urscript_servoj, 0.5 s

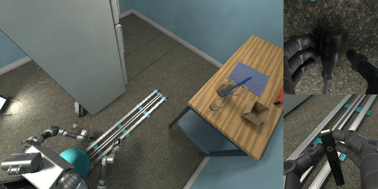R joints -19 34 -7 130 18 -41 104, 520 -332 345, 84 26 -48, 30 -95 0, 14, tips 0 -18 144, 23 11 146, 0 14 146, -23 86 142. L joints 26 25 -86 92 30 -72 28, 382 115 29, 0 0 -100, -68 74 0, 50, tips 0 35 145, 23 -34 147, 0 -33 146, -23 -34 147. Torso joints 187. Base. Camera 465 -623 1855, 43 21 -88, 48 -88 3
servoj([-0.3372, 0.6009, -0.1168, 2.2716, 0.3119, -0.7198, 1.8090]) # right
rq_move(226) # right
set_thumb([0.000, -0.018, 0.144]) # right
set_index([0.023, 0.011, 0.146]) # right
set_middle([0.000, 0.014, 0.146]) # right
set_ring([-0.023, 0.086, 0.142]) # right
servoj([0.4591, 0.4367, -1.4945, 1.6108, 0.5168, -1.2553, 0.4882]) # left
rq_move(153) # left
set_thumb([0.000, 0.035, 0.145]) # left
set_index([0.023, -0.034, 0.147]) # left
set_middle([0.000, -0.033, 0.146]) # left
set_ring([-0.023, -0.034, 0.147]) # left
set_torso([0.187])
set_base([0.000, 0.000, 0.0000])

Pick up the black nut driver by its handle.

rq_move(255) # right
set_thumb([0.000, 0.003, 0.134]) # right
set_index([0.023, -0.002, 0.140]) # right
set_middle([0.000, -0.004, 0.138]) # right
servoj([0.4533, 0.4295, -1.4968, 1.5890, 0.5091, -1.2374, 0.4855]) # left
rq_move(171) # left
set_thumb([0.000, 0.030, 0.145]) # left
set_index([0.023, -0.028, 0.147]) # left
set_middle([0.000, -0.029, 0.146]) # left
set_ring([-0.023, -0.028, 0.147]) # left
set_base([0.000, 0.000, 0.0001])
